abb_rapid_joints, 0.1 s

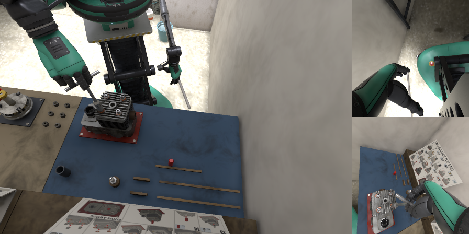R joints 127 60 -101 123 93 -73 43, 429 -138 1110, -12 -5 -99, 92 37 -13, 2, tips 16 37 124, 24 53 126, 7 54 126, -10 43 58, -22 41 52. L joints -49 5 0 124 1 -75 34, 73 212 636, -60 -27 -76, -63 -43 65, 96, tips 15 12 123, 21 -106 124, 4 -106 125, -13 -107 122, -28 -104 102. Torso joints 270. Base. Camera 811 -29 1522, -44 20 -87, 31 95 6
T_ROB_R: MoveAbsJ [127.1,59.6,-100.8,122.9,92.5,-73.1,42.7], vmax, fine, tool0;
T_ROB_R: g_MoveTo 1.7;
T_ROB_R: Set_thumb [15.7,36.6,124.3];
T_ROB_R: Set_index [24.1,53.1,125.8];
T_ROB_R: Set_middle [6.9,53.6,125.9];
T_ROB_R: Set_ring [-10.3,42.6,57.8];
T_ROB_R: Set_little [-22.0,41.1,52.4];
T_ROB_L: MoveAbsJ [-48.6,4.9,0.0,123.7,0.5,-75.2,34.1], vmax, fine, tool0;
T_ROB_L: g_MoveTo 96.0;
T_ROB_L: Set_thumb [15.1,12.0,123.1];
T_ROB_L: Set_index [21.1,-105.7,124.2];
T_ROB_L: Set_middle [4.0,-106.2,125.3];
T_ROB_L: Set_ring [-12.6,-106.9,121.5];
T_ROB_L: Set_little [-28.1,-104.4,102.2];
Set_torso [269.5];
Set_base [0.0,0.0,0.0];

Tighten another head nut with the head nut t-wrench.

T_ROB_R: MoveAbsJ [126.7,59.7,-100.9,123.1,92.0,-72.8,42.8], vmax, fine, tool0;
T_ROB_R: g_MoveTo 0.0;
T_ROB_R: Set_thumb [16.5,44.6,121.7];
T_ROB_R: Set_index [23.3,49.9,124.6];
T_ROB_R: Set_middle [6.0,49.6,123.7];
T_ROB_R: Set_ring [-10.4,42.7,57.6];
T_ROB_R: Set_little [-21.3,41.2,53.2];
